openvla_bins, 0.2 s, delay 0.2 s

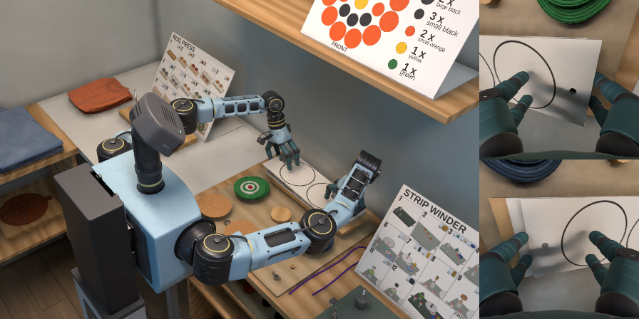R 324 143 1718, -18 58 80, -60 -71 38, 78, tips 18 -48 131, 19 47 131, -19 47 131, -19 -47 131. L 155 5 1880, 21 88 43, -59 -23 77, 79, tips 19 48 131, 19 -47 131, -19 -47 131, -19 48 131. Base. Camera 1257, 1 -78 -63

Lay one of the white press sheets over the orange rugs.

136 134 120 128 128 128 174 128 128 128 128 128 128 128 128 128 128 128 128 136 134 121 128 128 128 175 128 128 128 128 128 128 128 128 128 128 128 128 128 128 128
